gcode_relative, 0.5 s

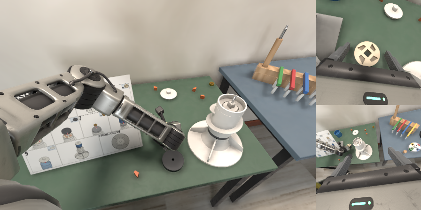R 420 -291 491, 59 49 -65, 64 -77 0, 110. L 508 185 35, 62 43 -66, 56 -83 0, 102. Base. Head 23 45. Camera 115 32 583, 65 28 -71, 40 -92 0

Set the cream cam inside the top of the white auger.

T2 G91 G1 X0.0 Y0.5 Z-6.3 A0.0 B0.0 C0.0 S73.8
